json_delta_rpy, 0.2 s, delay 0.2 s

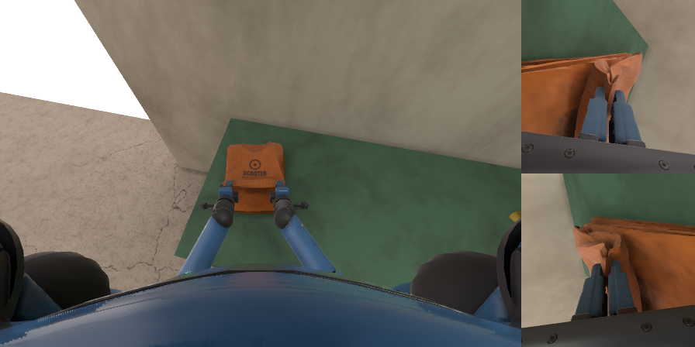R 508 -82 932, 84 1 -54, -54 0 -84, 9. L 509 134 929, 84 1 -54, 54 0 84, 10. Base. Head 0 60. Camera 97 0 1749, 50 0 -87, 0 -100 0

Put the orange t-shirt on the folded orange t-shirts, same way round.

{"right": {"position": {"x": -9.2, "y": 0.1, "z": -8.7}, "rotation": {"roll": 0.1, "pitch": 1.2, "yaw": 0.0}, "grip": 0.07}, "left": {"position": {"x": -9.2, "y": 0.1, "z": -8.0}, "rotation": {"roll": 0.1, "pitch": 1.6, "yaw": -0.1}, "grip": 0.07}}
